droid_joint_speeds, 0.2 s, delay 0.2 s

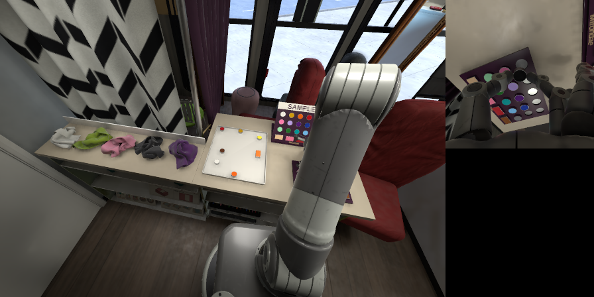R joints 6 31 -22 109 5 49 -21, 532 -215 66, 2 -1 -100, 86 -50 2, 26, tips 0 -26 175, 30 114 166, 0 24 178, -30 113 166. Torso joints 758. Base. Camera 15 164 771, 62 6 -78, 10 -99 0

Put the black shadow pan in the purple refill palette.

[0.32, 0.17, -0.18, -0.22, 0.14, 0.15, -0.27, 0.92, 0.000, 0.000, 0.000, 0.000, 0.000, 0.000, 0.000, 0.000, 0.000, 0.000, 0.000, 0.000, 0.006, 0.000, 0.000, 0.00]
